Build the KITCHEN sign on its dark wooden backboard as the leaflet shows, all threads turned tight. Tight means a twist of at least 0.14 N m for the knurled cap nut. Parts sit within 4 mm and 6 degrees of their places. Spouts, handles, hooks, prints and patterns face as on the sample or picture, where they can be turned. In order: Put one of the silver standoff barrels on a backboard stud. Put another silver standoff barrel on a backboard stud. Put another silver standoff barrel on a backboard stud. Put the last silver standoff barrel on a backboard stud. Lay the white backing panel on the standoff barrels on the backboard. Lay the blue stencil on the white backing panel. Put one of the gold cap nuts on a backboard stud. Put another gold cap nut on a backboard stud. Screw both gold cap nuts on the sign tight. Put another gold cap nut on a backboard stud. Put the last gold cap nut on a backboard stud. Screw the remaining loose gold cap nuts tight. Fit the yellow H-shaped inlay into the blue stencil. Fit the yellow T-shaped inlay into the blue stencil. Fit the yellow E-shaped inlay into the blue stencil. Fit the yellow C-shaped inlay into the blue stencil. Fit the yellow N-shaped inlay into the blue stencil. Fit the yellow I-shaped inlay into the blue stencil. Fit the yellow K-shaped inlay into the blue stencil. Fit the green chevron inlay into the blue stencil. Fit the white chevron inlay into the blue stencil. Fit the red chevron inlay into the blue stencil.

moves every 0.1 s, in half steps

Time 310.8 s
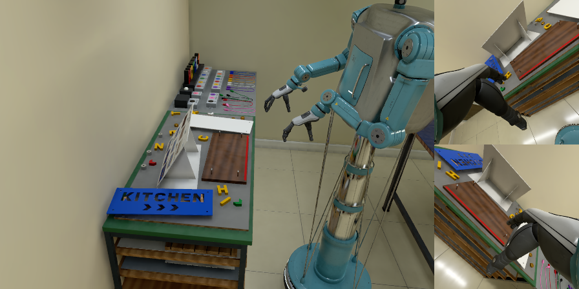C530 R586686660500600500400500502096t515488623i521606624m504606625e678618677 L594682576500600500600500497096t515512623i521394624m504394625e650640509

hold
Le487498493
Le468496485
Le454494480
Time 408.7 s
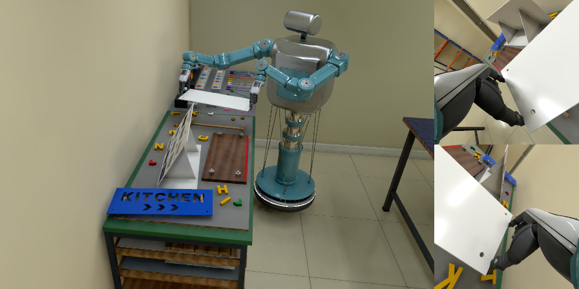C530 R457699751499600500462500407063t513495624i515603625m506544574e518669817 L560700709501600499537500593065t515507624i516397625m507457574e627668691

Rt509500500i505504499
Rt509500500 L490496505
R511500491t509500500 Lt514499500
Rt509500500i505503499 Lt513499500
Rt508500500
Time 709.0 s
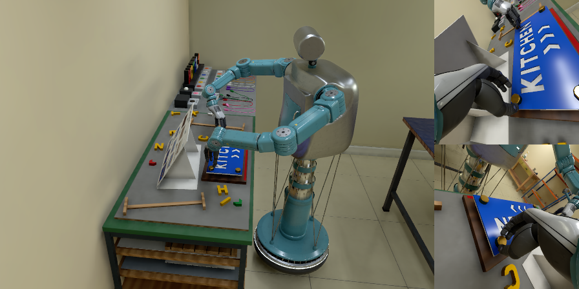C530 R511729688502600497549497413020t511529623i524564624m506564624e548657748 L499724591500600500540500408040t515481624i524425625m506426625e569664538

R500506500500488500500t501493501i500506501m500506501
R498506500t503492501m500505501
R500504500t504492502i500504501m500504501
R500502500t503498501i500503501m500502501
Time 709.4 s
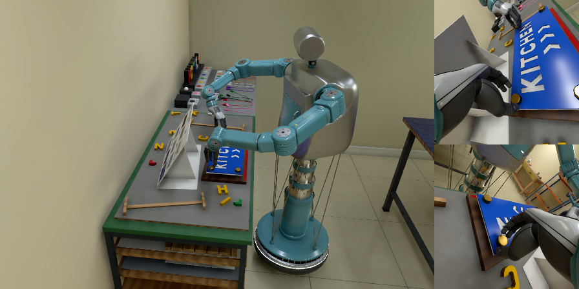C530 R511730688502600497553497416033t514522624i524569625m506570624e547658746 L499724591500600500540500408040t515481624i524425625m506426625e569664538

hold
hold
Rt500507500i500495500m500495500
Rt500512500i500489500m500490500
Rt500509498i500496499m500497499
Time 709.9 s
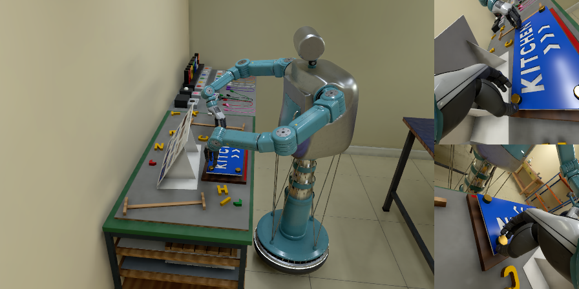C530 R511730688502600497554497416022t515527625i524565626m506565625e547658746 L499724591500600500540500408040t515481624i524425625m506426625e569664538

Rt500500499i500498500m500499500
R500500500500506500500t501508498i499495499m500496499
R500500500498514500500t502520494i499488497m500489497
R500500500500534500500t503532488i498483494m499485493
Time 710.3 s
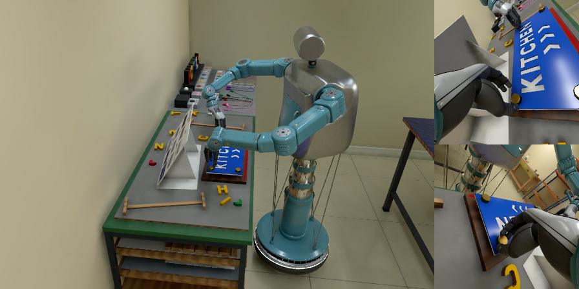C530 R511731688502600497547496412019t515529624i524563625m506563625e548658747 L499724591500600500540500408040t515481624i524425625m506426625e569664538

R500500500500552500500t504533487i497483494m499485493
R500500500500560500500i497484494
R500498500498558500500e534484537
R498498500498538502500t510532487i497486495
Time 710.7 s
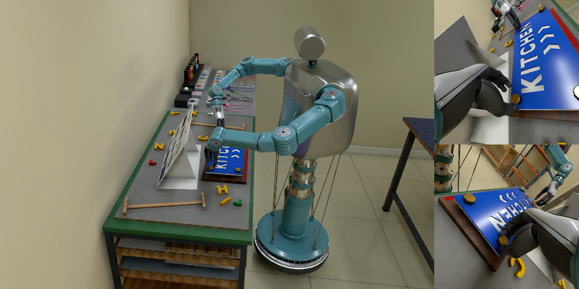C530 R511731688501600496510496401017t508530623i525561625m506564625e555656755 L499724591500600500540500408040t515481624i524425625m506426625e569664538

Rt513529489i497488496m500486494
R496500498500504500500t514527490i497489496m500487494
R496500498t514525491i497490496m499488495
Rt513524492i497490497m499488495
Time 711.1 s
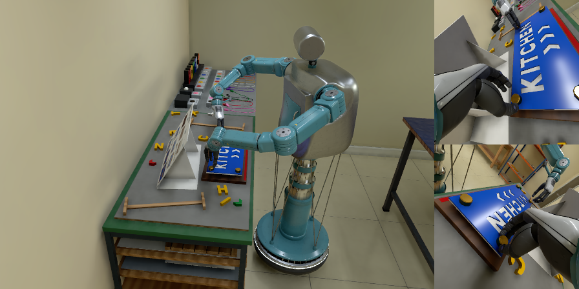C530 R511731688501600496506496400018t509530624i525561625m507564625e556656756 L499724591500600500540500408040t515481624i524425625m506426625e569664538

R498500500500506500500t513522493i497491497m499489496
R498500498500514502500
R498500498500518502500t514521493
R498500500500518500500i498491497m500490496
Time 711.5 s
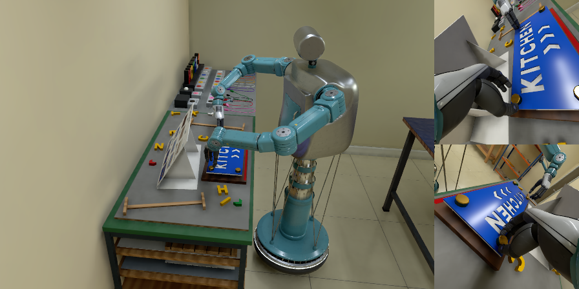C530 R511730688500600496498496400018t510529624i524562625m506563625e557655757 L499724591500600500540500408040t515481624i524425625m506426625e569664538

R498500500500514500500
Rt514521493
Rt514522493
hold
hold
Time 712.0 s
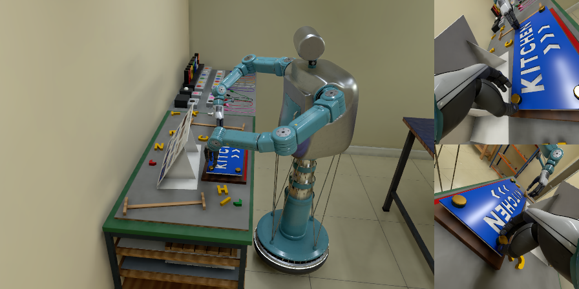C530 R511730688499600496494496400018t511529624i525562625m507564625e558655758 L499724591500600500540500408040t515481624i524425625m506426625e569664538

R500500500504496500500t508511497i498495498m499495498
R498500500508492499500t499500500i500499500m500499500
R498500498506490499500t500499500i500501500m500501500
R498500500502488500500t500499500i500502500m500502500
